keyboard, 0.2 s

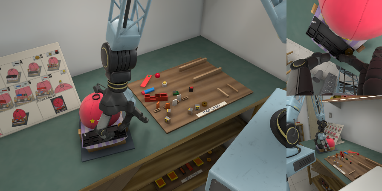R -131 585 504, -15 97 -18, 63 23 74, 22, tips 0 -23 158, 30 123 159, 0 23 159, -30 123 159. Camera 656, -4 64 77, 100 6 0

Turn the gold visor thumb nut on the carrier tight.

> d4 r10 w1 x1 middle 0 0 1
